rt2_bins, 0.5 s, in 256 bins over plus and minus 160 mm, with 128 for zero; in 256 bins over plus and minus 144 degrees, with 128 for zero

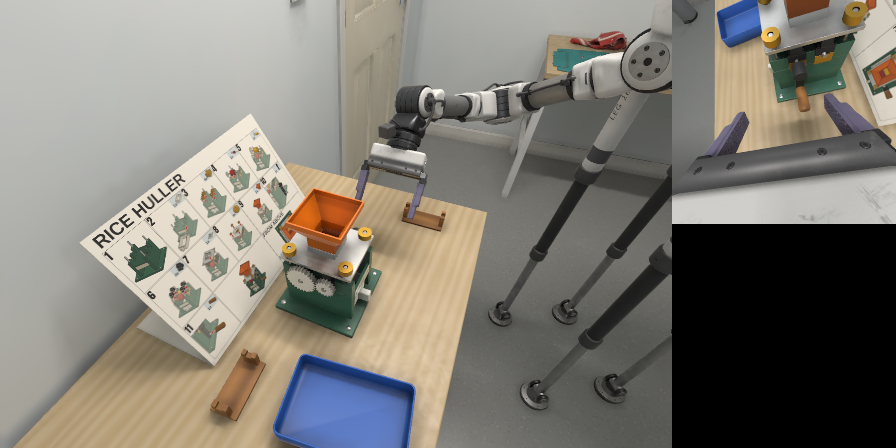R 729 66 135, 33 63 -70, 89 -46 0, 106. Base. Camera 841 610 614, -1 -72 -69, -100 4 -2

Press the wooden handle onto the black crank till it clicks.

0 106 123 153 128 128 128 0 128 128 128
